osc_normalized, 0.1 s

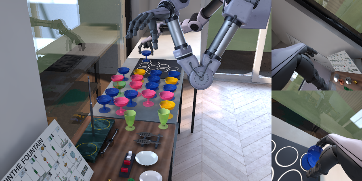R 559 -601 70, 0 0 -100, 97 -26 0, 83, tips 15 -2 125, 25 96 126, 5 96 126, -11 40 66, -27 38 59. L 387 465 476, 10 57 -81, -68 -56 -48, 96, tips 15 12 123, 26 -105 124, 5 -106 125, -16 -106 122, -40 -102 103. Base. Camera 209 1433 762, 19 -88 -44, -98 -20 -1

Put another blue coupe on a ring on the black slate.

[0.000, 0.000, 0.019, 0.000, 0.000, 0.000, -0.74, 0.000, 0.000, 0.000, 0.000, 0.000, 0.000, 0.000, 0.000, 0.000, 0.000, 0.000, 0.000, 0.000, 0.000, 0.000, 0.000, 0.000, 0.000, 0.000, 0.000, 0.000, -1.00, 0.000, 0.000, 0.000, 0.000, 0.000, 0.000, 0.000, 0.000, 0.000, 0.000, 0.000, 0.000, 0.000, 0.000, 0.000, 0.000, 0.000, 0.000]
